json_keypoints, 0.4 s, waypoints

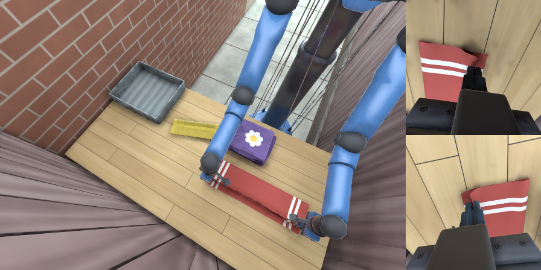R 654 -188 62, 2 0 -100, -100 0 -2, 2. L 648 260 63, 2 0 -100, 100 0 2, 2. Base. Camera 827 -95 977, -35 -23 -91, -50 87 -3
{"right": {"points": [651.6, -188.2, 181.9, 665.2, -187.9, 62.2, 643.4, -187.9, 61.7]}, "left": {"points": [645.6, 259.7, 182.8, 659.1, 259.6, 63.1, 636.8, 259.5, 62.7]}, "base": [0.0, 0.0, 0.000]}

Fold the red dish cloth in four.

{"right": {"points": [653.9, -189.3, 178.5, 667.3, -188.9, 58.8, 646.0, -188.9, 58.3]}, "left": {"points": [648.0, 259.9, 179.4, 660.2, 259.7, 59.6, 640.2, 259.6, 59.2]}, "base": [0.1, 0.1, 0.000]}
